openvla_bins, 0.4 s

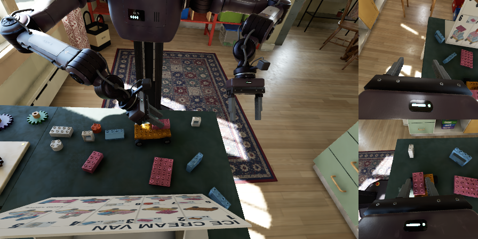R -71 1 669, 63 45 64, 17 72 -67, 38. L 214 -9 602, 3 100 3, -98 3 -17, 77. Base. Camera 553, 10 -69 -72

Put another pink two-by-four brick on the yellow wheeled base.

88 128 89 126 145 144 177 128 128 128 128 128 128 178 128 128 128
